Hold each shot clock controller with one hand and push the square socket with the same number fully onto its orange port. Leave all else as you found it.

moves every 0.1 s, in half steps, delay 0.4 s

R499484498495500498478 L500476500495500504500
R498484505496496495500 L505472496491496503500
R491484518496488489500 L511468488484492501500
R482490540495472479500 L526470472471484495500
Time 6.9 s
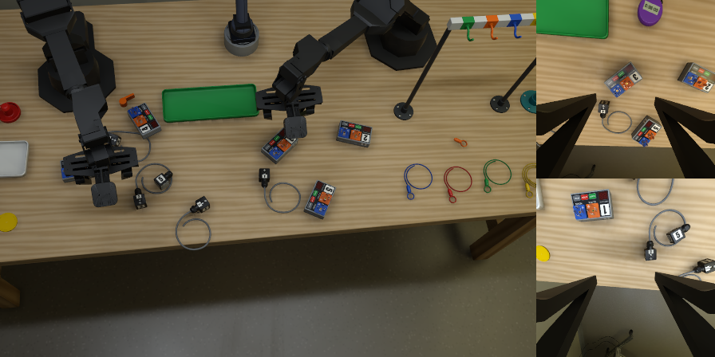C566 R426809382500600501598500519066 L526811427501600501598499519066

R472494565492458465500 L541468452454476490500
R467502588486444452500 L559464431436470486500
R464514610476434443500 L572458416420468483500
R468526623461434437500 L576448408409476483500
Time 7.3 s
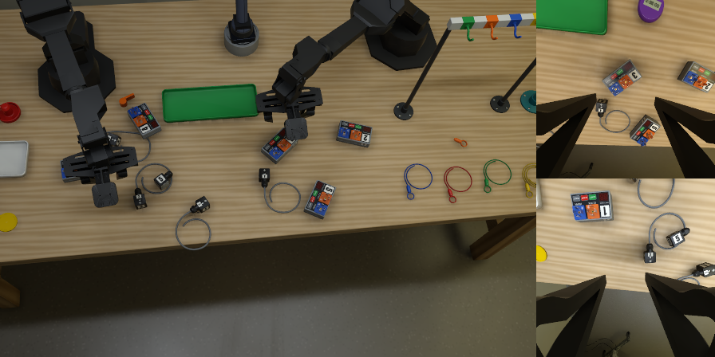C566 R426811383502600503597498523044 L527813425503600499598497521066

R473534630449440437500 L574436407404488485500
R479546624437452446500 L558424417402504487500
R483560611428464457500 L537416430404520491500
R486568589431478471500 L510418454412540497500
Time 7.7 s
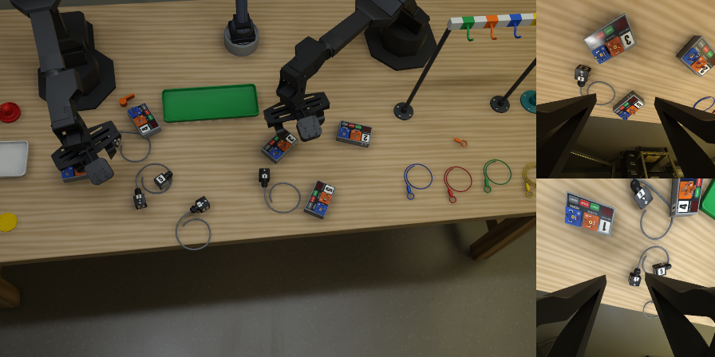C566 R421815397525597504580477555044 L537815415518594471592494539066

R489570567440490485500 L481426483422560500500
R494562544459498493500 L456448519439576500500
R498552526 L437476558456588500500
R500536513493504498500 L433508593478592497500
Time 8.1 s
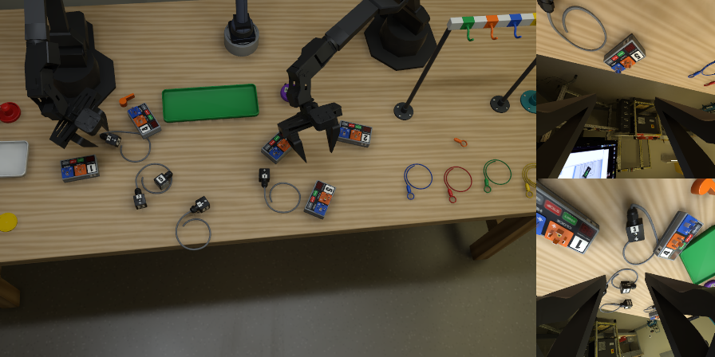C566 R417824416553584488551479583044 L546811401526567431592505539066

R501520504497504499500 L438534621496592495500
L457554640509584490500
L477566648519576489500
L493564640523562486500
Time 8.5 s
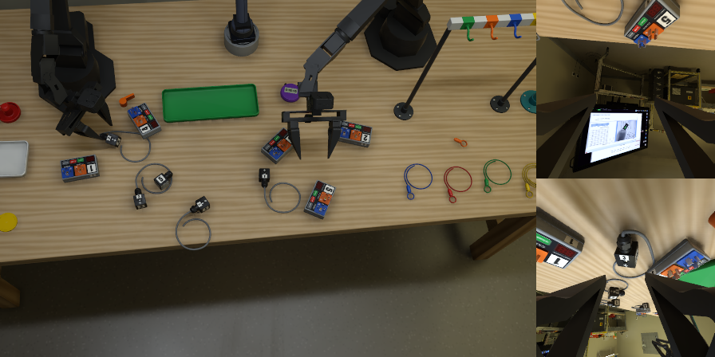C566 R417835424558577473547496588044 L540811403496543410600510500066

L506554621521550486500
L508532590516536490500
L506512559509524495500
L503492533
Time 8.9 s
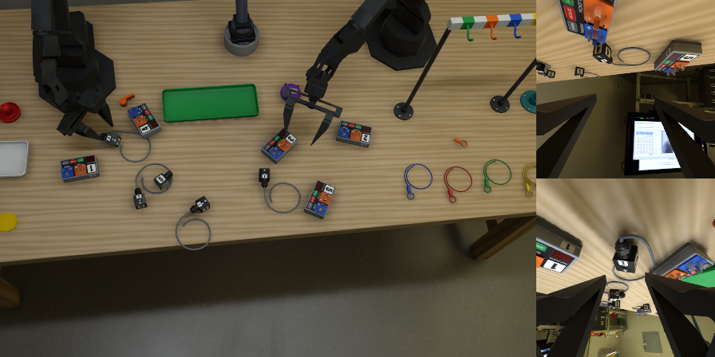C566 R417836424558577472548496587044 L533824424461551424590506458066

L500480517
hold
hold
hold
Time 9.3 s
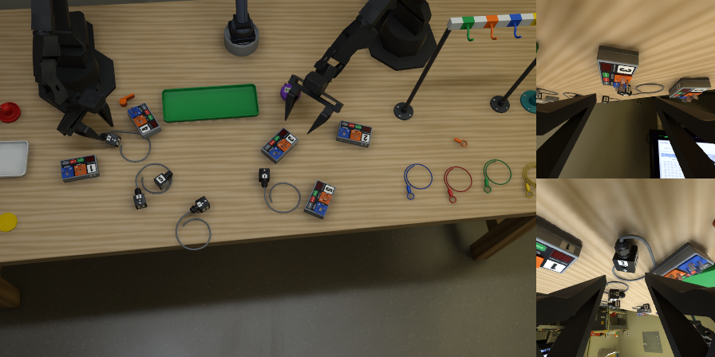C566 R417836424558577472549496587044 L535834437452563438582505442066

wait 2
R501500496503498497500 L492488494497500503500
R501498491506496494500 L488504489
R504502486514492491500 L485522486498502501500
R507508483517488488500 L481536481
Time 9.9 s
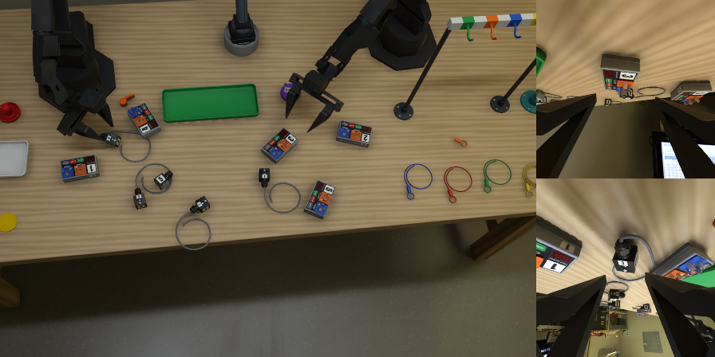C566 R417836424558577472549496587044 L535835439452563439581505441066

R510520486521486486500 L478542480497504499500
R513528489519486487500 L480544477497504499500
R513536494516492490500 L480540477
R512538498511496494500 L482534479
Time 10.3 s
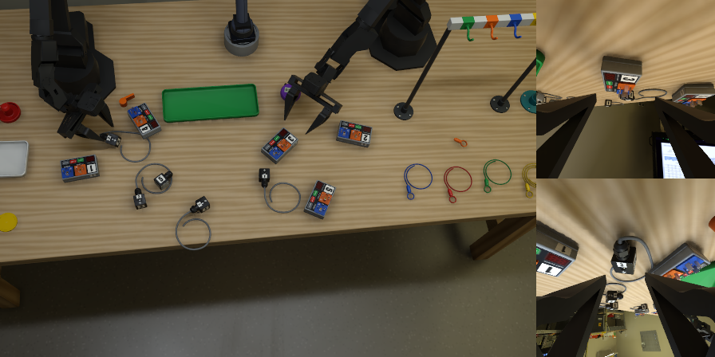C566 R417837424560576477546490588044 L534838438452564440581506441066

R510532499 L485522480
R508524497503500501500 L488512483
R506516500
R504510501503500501474 L492494488497500503479
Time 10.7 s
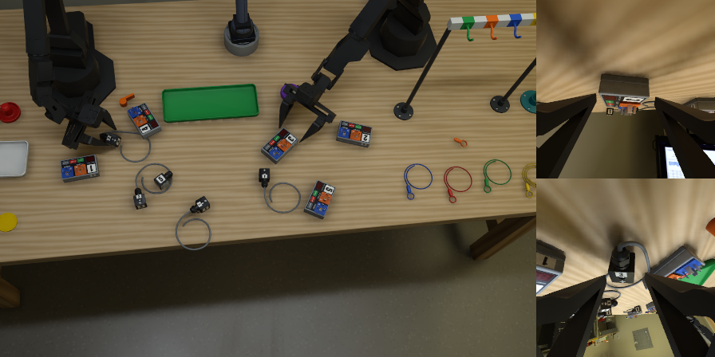C566 R419842424566574489539478590044 L532846437452565441580505440066

R503506501502500499500
hold
hold
hold
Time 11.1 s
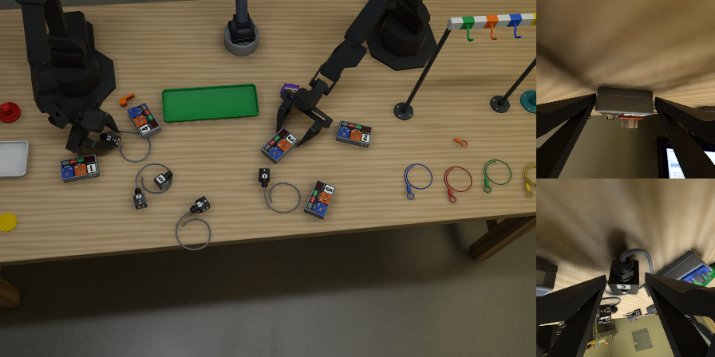C566 R420846423566575491538477589044 L531850435452565441579504439065

hold
R501498497 L494484489
R502482487496500499500 L492462488494498506500
R504464473493500498500 L488434485493498509500
R508440457490498497500 L485404482491500510500
R513420445 L480376473485500512500
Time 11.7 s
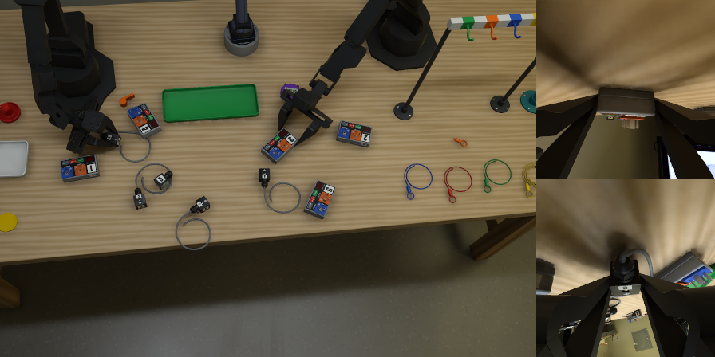C566 R420846423566575491538477589027 L531850435451565442579505439055

R518402441490492497500 L472350450477496512500
R522386442490488497500 L466340427470492512500
R527372448488482496500 L461352399467486507500
R531364455486476496500 L459368381464482500500
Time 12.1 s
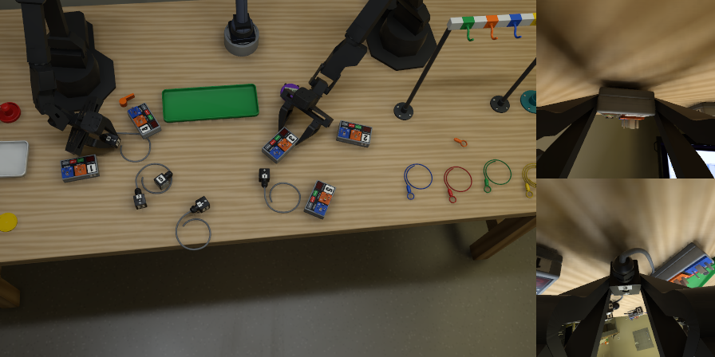C566 R420842420567574491539476589027 L531847435452565441579503439055

R535368467489468498500 L466376370466478493500
R542378475489460499500 L471394373473476484500
R555392481487448500500 L474404388486478479500
R567410481485436499500 L470414407497484478500
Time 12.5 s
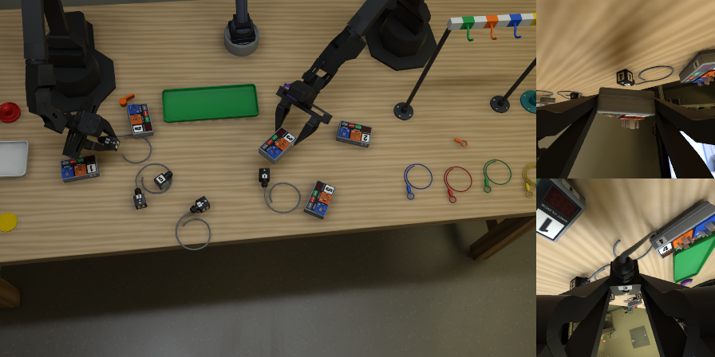C566 R424827413568573494533476591027 L526829424453556432580494440055

R584434479485424499500 L458428434510498480500
R595454480482416498500 L445442458519512481500
R607470484482412496500 L433462483528528484500
R613480491484412495500 L425486505533542486500
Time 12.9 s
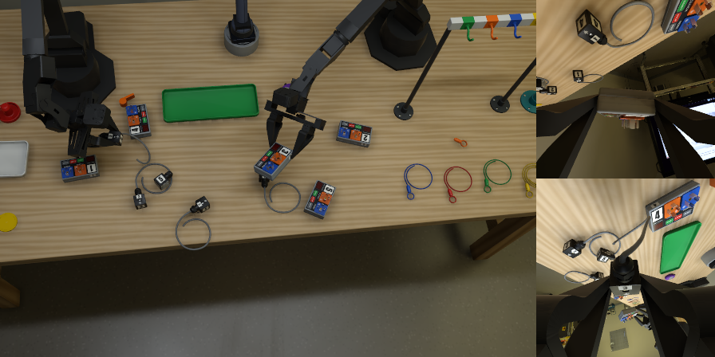C566 R430810409569572506512481597027 L521814406467550420583475450055

R618488499485410494500 L424522524538554489500
R619496508487410494500 L425556539542564494500
R620504518487410492500 L429584552542570500500
R619512527489412491500 L433596557541576509500
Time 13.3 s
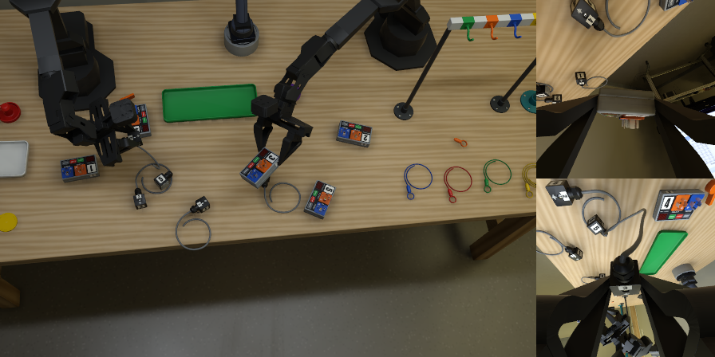C566 R444804406562573529468490594027 L513809400469563429574468440055

R614524535489418491500 L432586560535578522500
R602540539491424493500 L431570558528576533500
R589562537491438493500 L435548546519566544500
R575580533494450494500 L442534535514554546500
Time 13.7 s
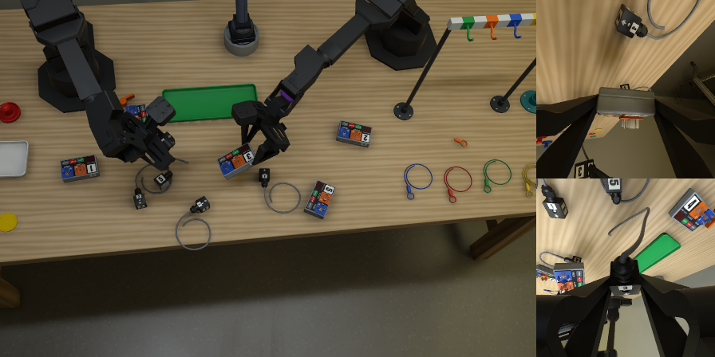C566 R462804407545574550428497569027 L502821407453579460544481412055

R557594531497464497500 L458532519508536542500
R540598529497474499500 L474538509504522530500
R526588525497484499500 L485540501
R517572524497490499500 L492536496
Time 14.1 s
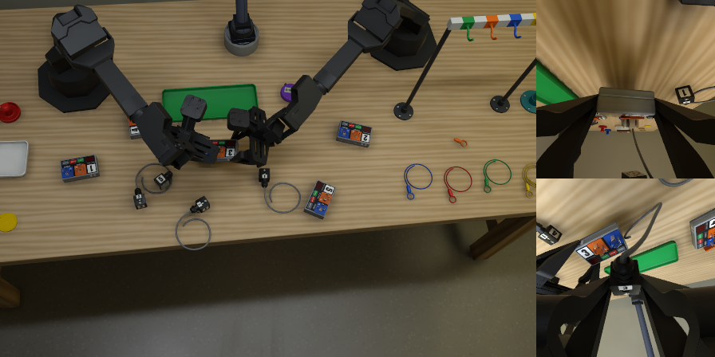C566 R478812413525575561407503536027 L492836416433574497503499400055

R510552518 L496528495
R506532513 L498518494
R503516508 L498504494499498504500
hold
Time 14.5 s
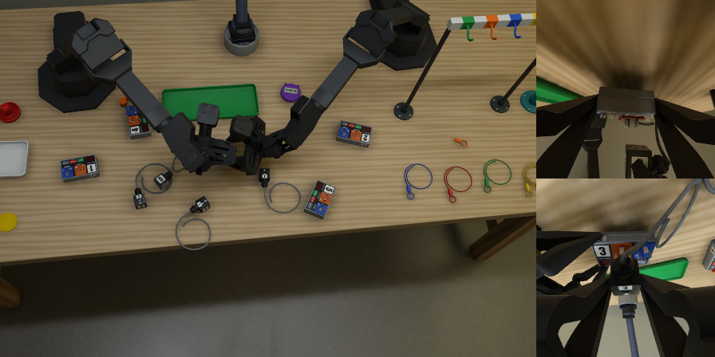C566 R484827417517576563402503522027 L488845419424564509489501401055

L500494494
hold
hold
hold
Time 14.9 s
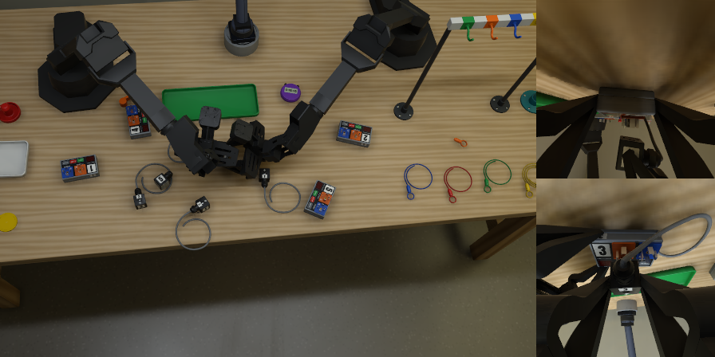C566 R484833419516576563402503521027 L488849419423563509489501401055

hold
R503496501502502499500
R502496499506506498500
R503498497510510499500
R502498493514512497500
R502500493514512497500
R502500493511512496500
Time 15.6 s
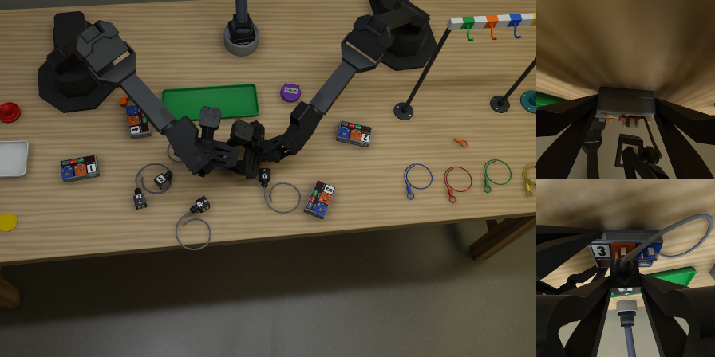C566 R484834419516576563402503521027 L488849419423563509489501401055

R502500495
R503502497505506496500
R503502497
R503502497
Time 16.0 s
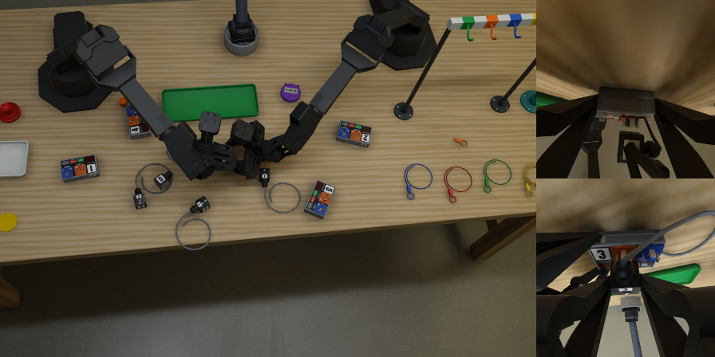C566 R484835419520572567404502526027 L488849419423563509489501401055

R499508498500502500500
R497514499
R495522498501500502500
R495526498499500504500
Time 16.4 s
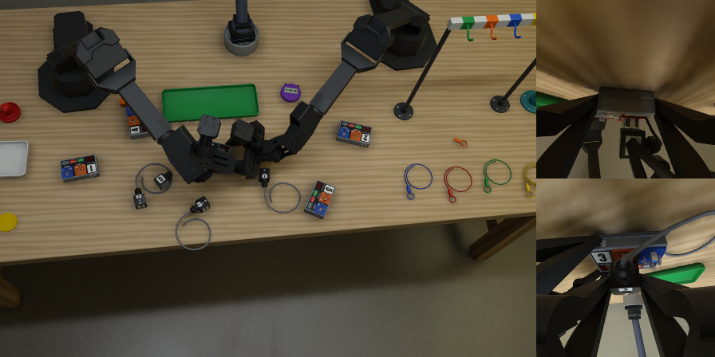C566 R485836418522570568404502529027 L488849419423563509489501401055

R495526498
hold
hold
hold
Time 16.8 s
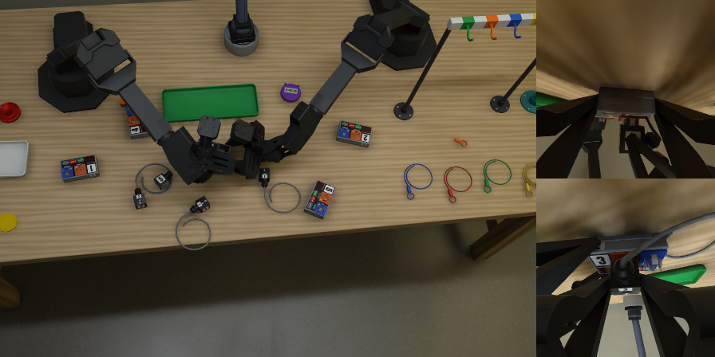C566 R485837418523569569404502529027 L488849419423563509489501401055

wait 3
R499496496497500499500
R503478497496500495515
R505474496
R505472496
hold
R505470496
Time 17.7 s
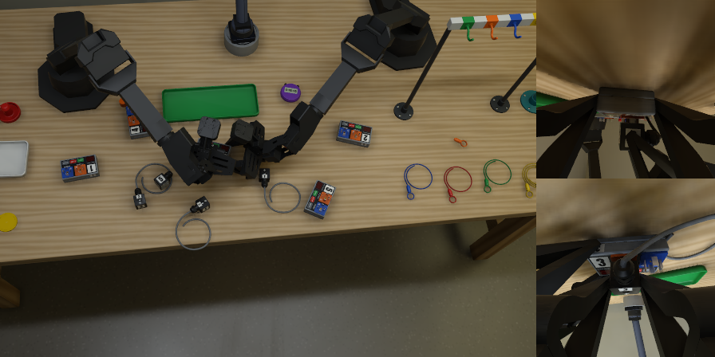C566 R485837418523569569404502529028 L488849419422563509489501401055

R506454494493500492500
R508434493492500490500
R508420493
R508408493
R506410494
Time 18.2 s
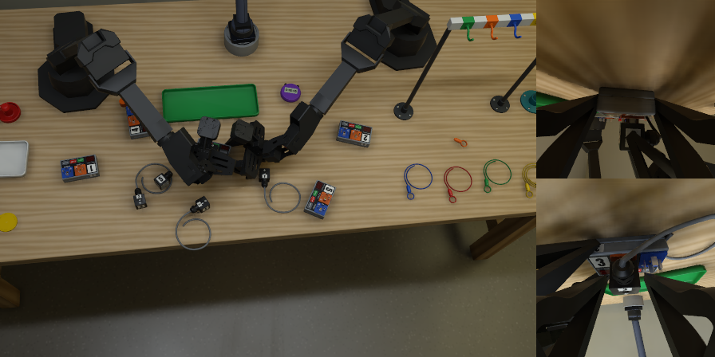C566 R484837418522569569404502529042 L488849419422562509489501401055

R504418494492500490474
hold
hold
hold
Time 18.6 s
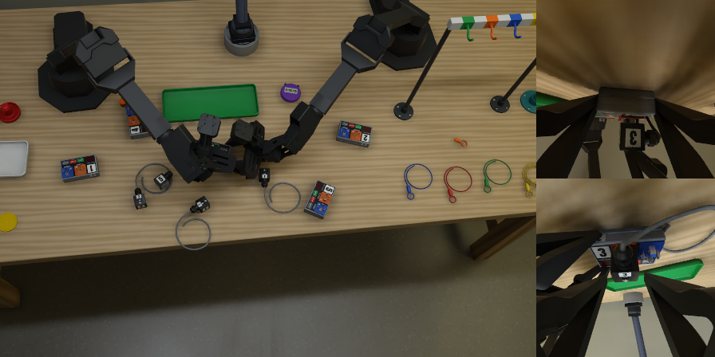C566 R485833418522569569404502529042 L488849419422562509489501401055

R504452494
hold
R504456494
R503478497494500496500
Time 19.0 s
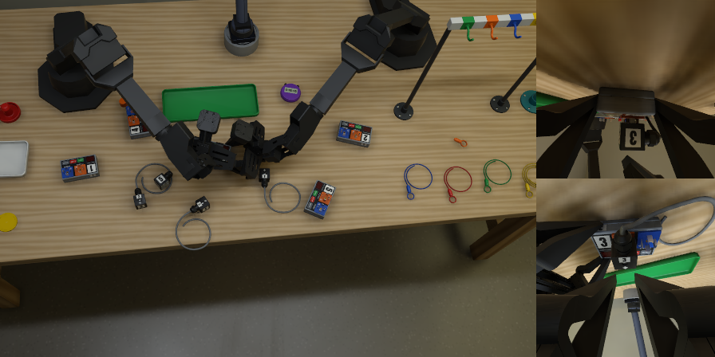C566 R485829418523569569404502529017 L488849419422562509489501401055

R501500497497500499500
R501508497499500498500
R501512497
R502514499
R499510498
R497514497499500503500
R494522496498502507500
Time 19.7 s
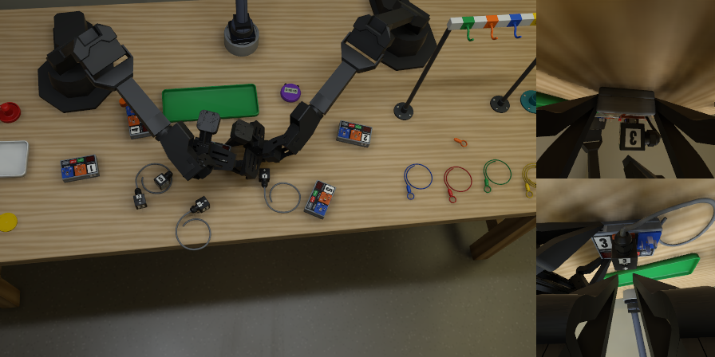C566 R485830418522569569404503529016 L488849419422562509489501401055

R490536495500510519500
R488548496503516528500
R486552496498498511500
R484552497492476490500
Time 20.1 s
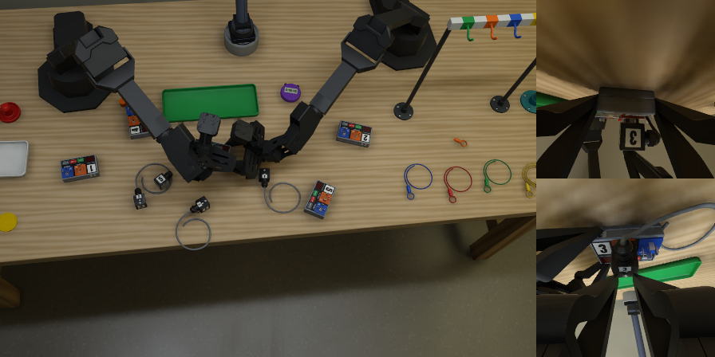C566 R485832418522569569404502528016 L488849419422562509489501401055

R484552495497488503500
R484552495504512524500
R485552494501504516500
R485552494497486497500
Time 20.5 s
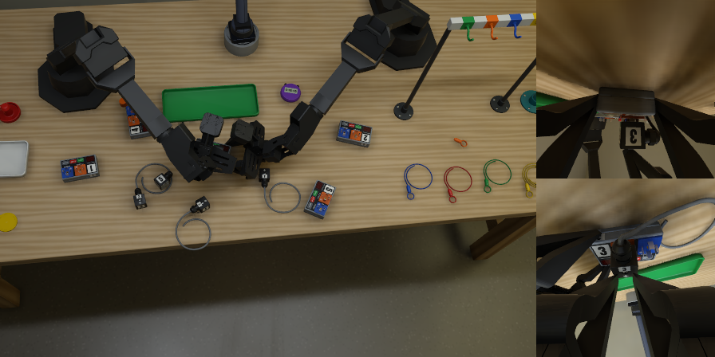C566 R485832418522570568405499532016 L488849419422562509489501401055

R484552495498494507500
R484550495504514524500
R485550494501506515500
R483548493495486498500
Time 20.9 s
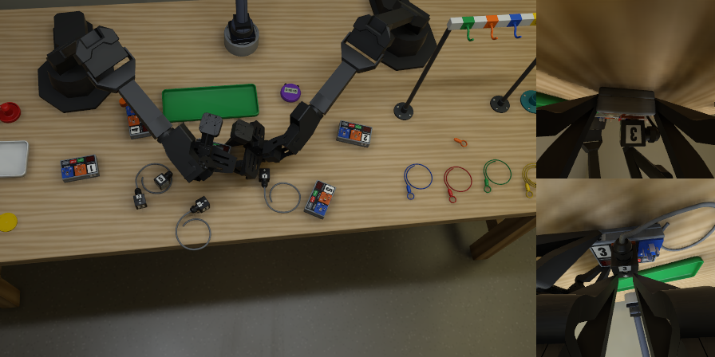C566 R485833418522570568405500530017 L488849419422562509489501401055

R483548493498496507500
R483548493502514525500
R485548493501504515500
R485548493494484496500
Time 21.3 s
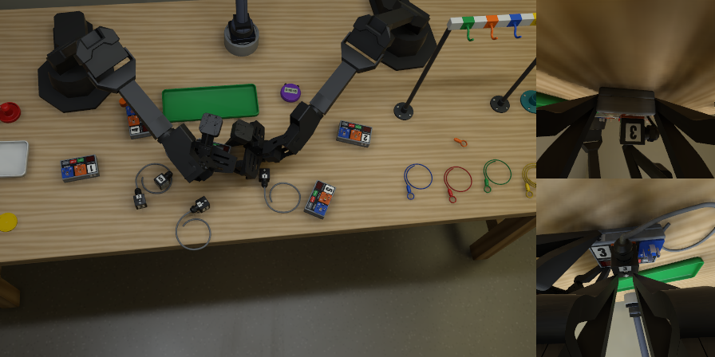C566 R485834418522569569405500530016 L488849419422562509489501401055

R483548493495484498500
R485548493499498511500
R485548493500508519500
hold
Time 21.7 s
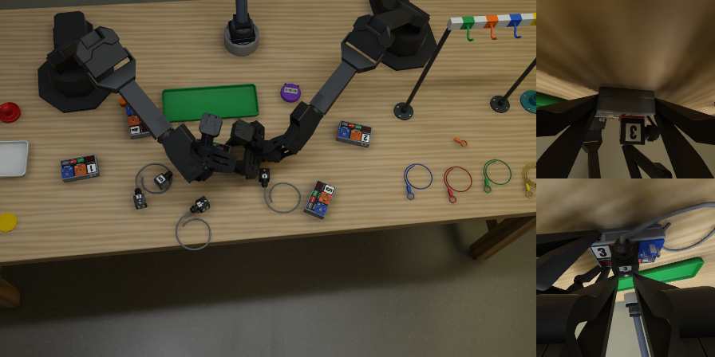C566 R485834418522569569404501530016 L488849419422562509489501401055

hold
hold
hold
hold
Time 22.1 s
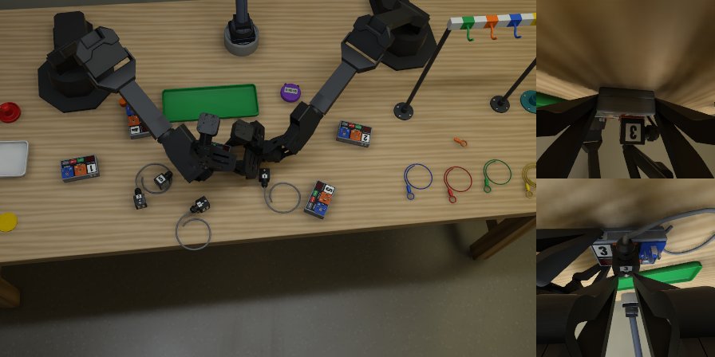C566 R485834419522569569404504527016 L488849419422562509489501401055

hold
R492494490497502503500 L497476492497500503511
R500446487492500494500 L493460492496500506500
R498424488491504499500 L493456492
R494412494489508506540 L493454492
R489412510486522522540 L492448490494500506500
R480422528484536539540 L494438489492500507500
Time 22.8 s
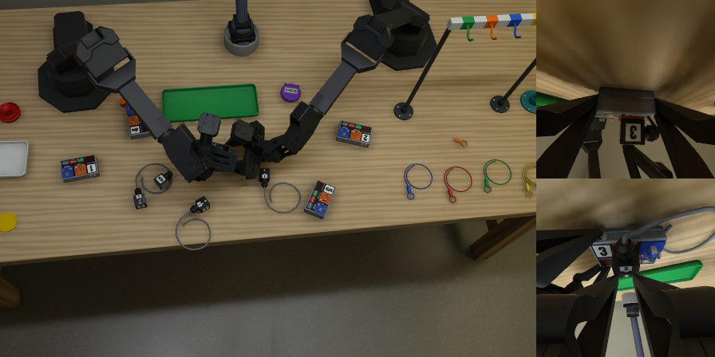C566 R485834418522569569404503527016 L488849419422562509489501401060

R470438548480552558535 L498428488
R460452562475566568500 L507416489
R452460569469574570500 L516400490489500506500
R446464570463580566500 L525388493485504501478
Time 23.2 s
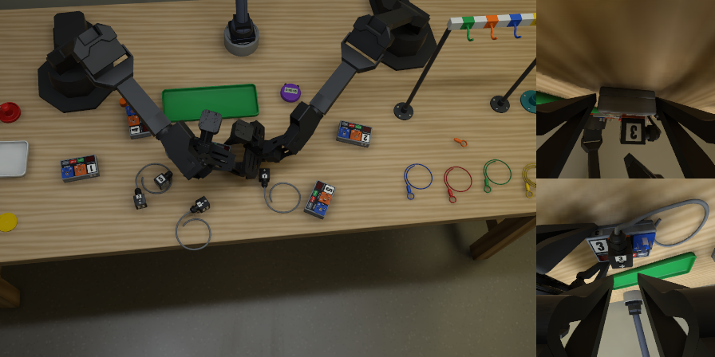C566 R483829418520572567405496532031 L488849419422562509489501401066

R438468566460584561500 L531394504476512491500
R432472561455588554500 L536410517463522479500
R426476555452590546500 L540434524448534465500
R420478551449592537500 L541450526436544455500
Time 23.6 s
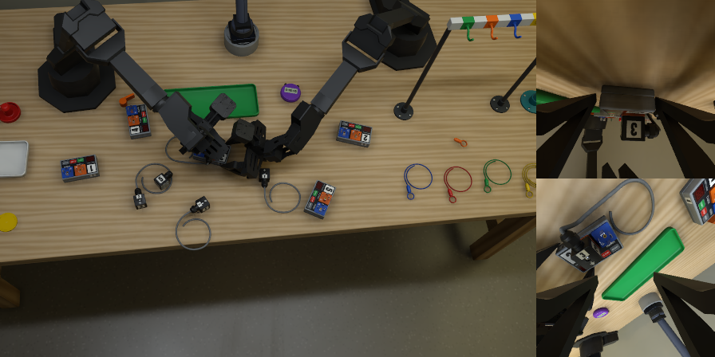C566 R478825426509583555430466562066 L489847419423563510489501401066

R416484544446594527500 L543458521427550449500
R414488540443596518500 L548460511422554446500
R414492534443598507500 L552462497422556445500
R416496527444596496500 L555458483421556443500
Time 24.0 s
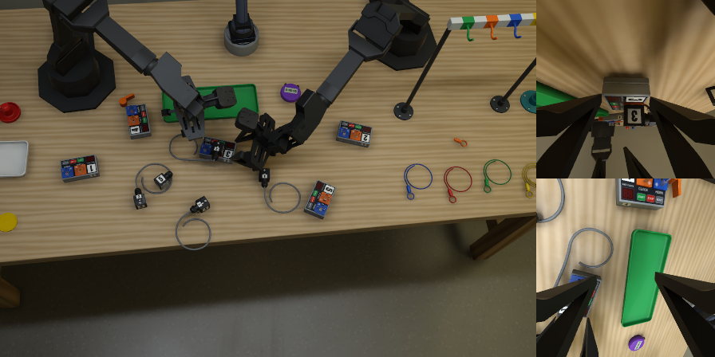C566 R467824436498594534483466592066 L496843421433574508479491403054

R416500521444596485500 L552450472421556443500
R419506515447594474500 L545436463421556443500
R421512510452592464500 L534420457419558443500
R430520505455584456500 L522406452420558447500
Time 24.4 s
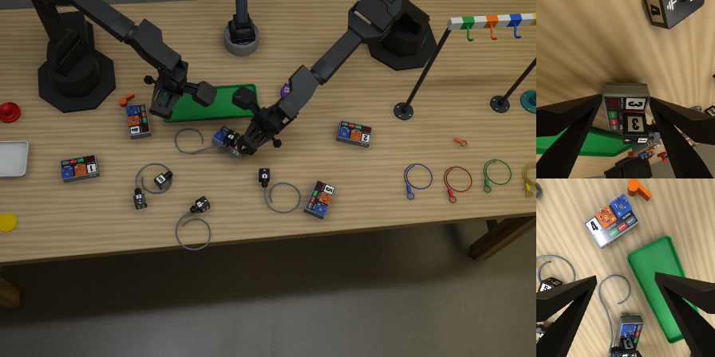C566 R454825443493599508540495592066 L503843424458591493448470421054

R448520501468562462500 L509414459435548459500
R470512500480534473500 L499428473458532476500
hold
hold
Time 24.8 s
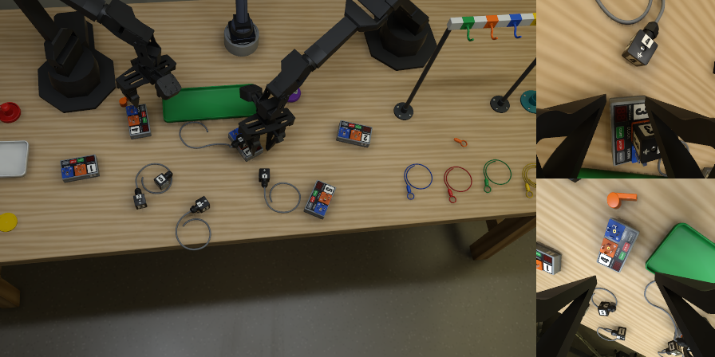C566 R440827446498598482583512555066 L512842420485593466416470454044

R502494499
hold
R504494499499500498500 L494472496496500506500
hold
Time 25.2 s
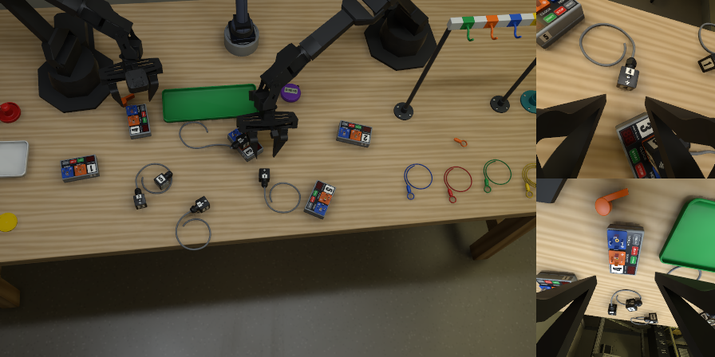C566 R433830446506595468596504529066 L514838415495584446404481480044

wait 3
R501504497497504497500 L492470490492504501500
R499514496496508495500 L488470485486510496500
R495526498495514491500 L487468475480516490500
R493534498494516489500 L485468469474520486500
R493534498494514489500 L486472467474522486500
R494528500495512491500 L488476470476520487500
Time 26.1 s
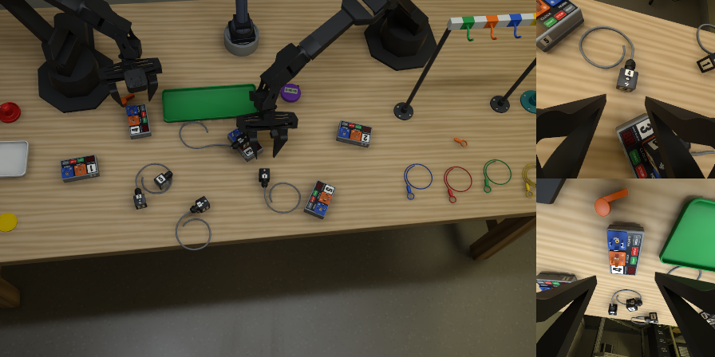C566 R433831446506595468596503528066 L514838415495584445404481481044

R496518501495506493500 L488478479482514491500
R498510501
hold
L490482495
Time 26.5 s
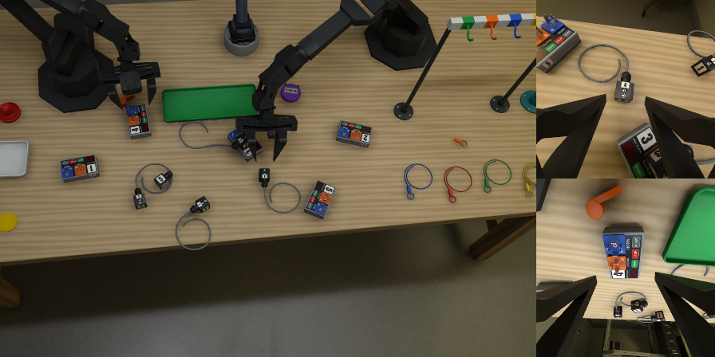C566 R432835445508593465598499519066 L514836411496578437401488490044

hold
hold
hold
hold
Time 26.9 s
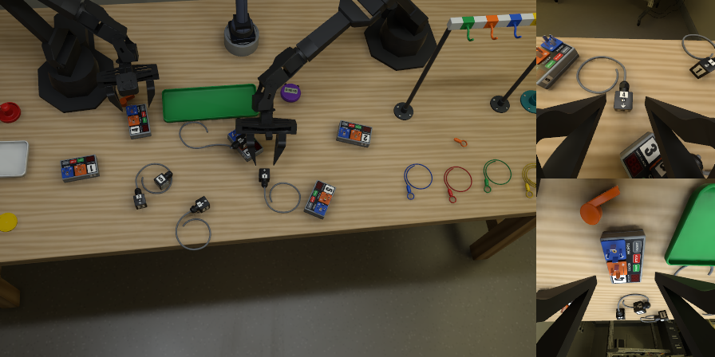C566 R432837446510592463599496516066 L514835409497574433400492496044

hold
R502508495 L493488492
R502518493498502501500 L495498487
R502536487 L496514482496500501500
R500550483499504503500 L499530479498500501500
R500558483 L498538477
R499556485 L498536477
R499546490 L497526478
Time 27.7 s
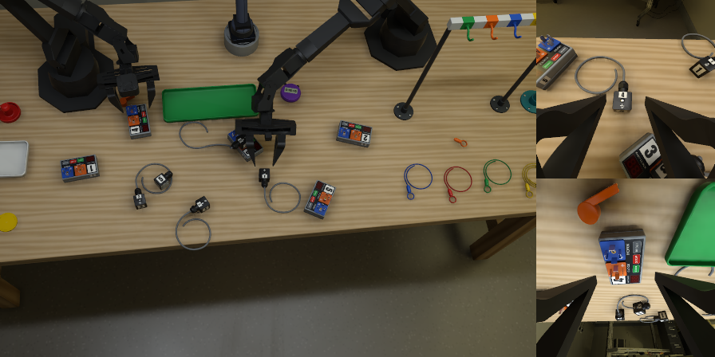C566 R432838445510592463599496516066 L513836408496574433400492497044

R497534492 L495514480497500503500
hold
R497512497500500500479 L495490487497500503474
hold
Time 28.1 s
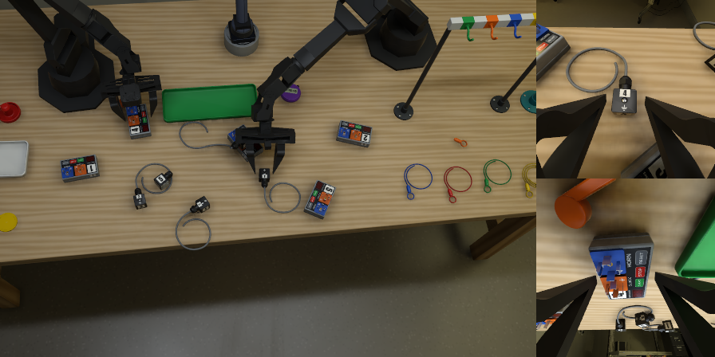C566 R432847443508592462599497514066 L514845406497575434400494497044

hold
hold
hold
hold
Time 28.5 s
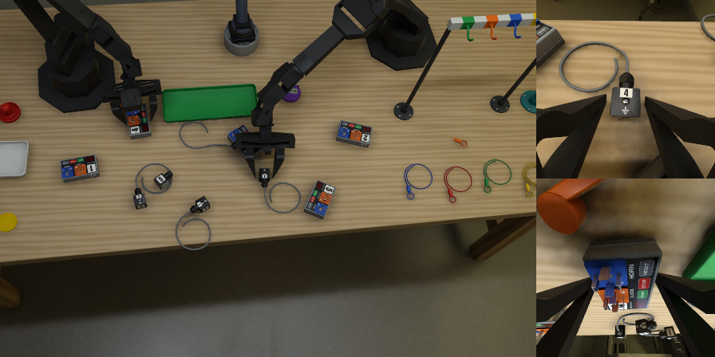C566 R432850442508592462599497514060 L514848405498575434400494497039

R501498497 L493474492
R507482495499500496500 L492440490494500506500
R514460493497500492500 L492402488491500510500
R523436492497498492500 L493372492491498511500
R537416491497494492500 L494344496
R557410493502486499500 L503328509491496511500
